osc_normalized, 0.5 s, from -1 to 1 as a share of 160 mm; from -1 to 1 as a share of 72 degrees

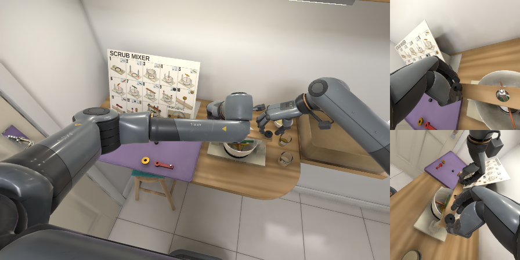R 586 -170 164, 1 0 -100, 9 100 0, 34, tips 17 21 123, 26 72 125, 6 73 124, -13 41 67. L 595 18 150, 0 1 -100, -82 -58 -1, 20, tips 16 -27 123, 25 -64 125, 6 -64 124, -14 -43 56. Base. Head 11 53. Camera 123 15 714, 59 12 -80, 20 -98 0

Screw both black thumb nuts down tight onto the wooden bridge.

[0.001, 0.008, -0.051, 0.001, 0.002, -0.015, 0.57, 0.001, 0.031, 0.000, -0.001, -0.031, 0.000, 0.000, -0.037, 0.000, 0.000, 0.000, 0.000, -0.007, 0.001, 0.003, -0.001, 0.007, -0.014, 0.61, -0.006, 0.050, 0.012, 0.000, -0.028, 0.007, 0.000, -0.021, 0.012, 0.000, 0.000, 0.000, 0.000, 0.000, 0.000, 0.000, 0.000]
